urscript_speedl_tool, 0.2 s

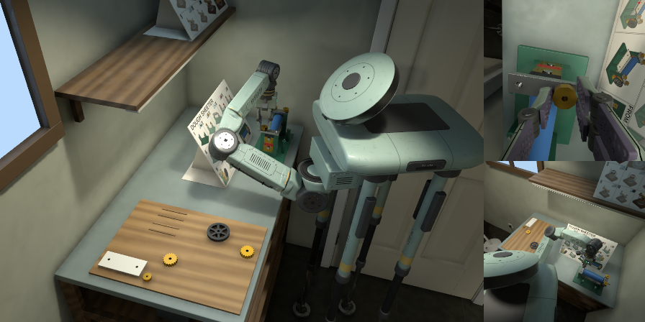R 122 911 1441, 0 100 0, -99 0 14, 27. Base. Camera 1082, 2 61 79, 100 -3 0

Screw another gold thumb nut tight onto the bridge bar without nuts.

speedl(in_tool([0.000, 0.000, 0.000, 0.00, 0.00, -2.03]), a=5)
rq_move(172)
set_base([0.000, 0.000, 0.00])
